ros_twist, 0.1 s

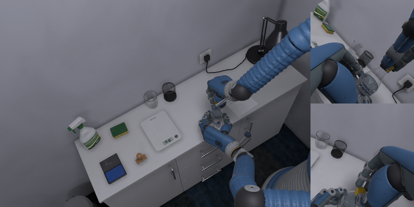R 657 -162 228, 1 0 -100, 56 -83 1, 19, tips 26 52 198, 42 95 199, 10 98 199, -19 69 90. L 655 -153 109, 10 -93 -34, -99 -11 0, 53, tips 27 -35 197, 37 -114 200, 7 -113 200, -22 -108 193. Camera 570 609 1425, 28 -49 -83, -95 -28 -15

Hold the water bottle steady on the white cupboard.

right_twist: {linear: {x: 0.001, y: 0.006, z: 0.000}, angular: {x: -0.03, y: -0.02, z: -1.80}}
right_gripper: {position: 0.004}
right_thumb: {thumb_x: 0.000, thumb_y: 0.000, thumb_z: 0.000}
right_index: {index_x: 0.000, index_y: 0.000, index_z: 0.000}
right_middle: {middle_x: 0.000, middle_y: 0.000, middle_z: 0.000}
right_ring: {ring_x: 0.000, ring_y: 0.000, ring_z: 0.000}
left_twist: {linear: {x: 0.000, y: 0.000, z: 0.000}, angular: {x: 0.00, y: 0.00, z: 0.00}}
left_gripper: {position: 0.038}
left_thumb: {thumb_x: 0.000, thumb_y: 0.000, thumb_z: 0.000}
left_index: {index_x: 0.000, index_y: 0.000, index_z: 0.000}
left_middle: {middle_x: 0.000, middle_y: 0.000, middle_z: 0.000}
left_ring: {ring_x: 0.000, ring_y: 0.000, ring_z: 0.000}
